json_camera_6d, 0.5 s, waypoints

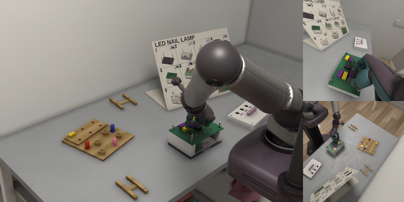R 146 79 1448, -29 63 72, 78 -29 56, 13, tips 15 27 125, 15 66 126, 7 44 65, -10 42 58, -22 41 53. Base. Camera 891, 3 -87 -49
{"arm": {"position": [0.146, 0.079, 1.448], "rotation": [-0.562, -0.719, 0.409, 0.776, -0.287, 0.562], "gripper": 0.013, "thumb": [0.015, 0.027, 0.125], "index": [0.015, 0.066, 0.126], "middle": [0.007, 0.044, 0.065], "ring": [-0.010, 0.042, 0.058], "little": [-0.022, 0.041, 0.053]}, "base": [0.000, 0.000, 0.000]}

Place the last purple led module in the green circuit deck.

{"arm": {"position": [0.145, 0.100, 1.460], "rotation": [-0.562, -0.719, 0.409, 0.776, -0.287, 0.562], "gripper": 0.000, "thumb": [0.016, 0.033, 0.124], "index": [0.016, 0.059, 0.124], "middle": [0.007, 0.044, 0.065], "ring": [-0.010, 0.042, 0.058], "little": [-0.022, 0.041, 0.053]}, "base": [0.000, 0.000, 0.000]}
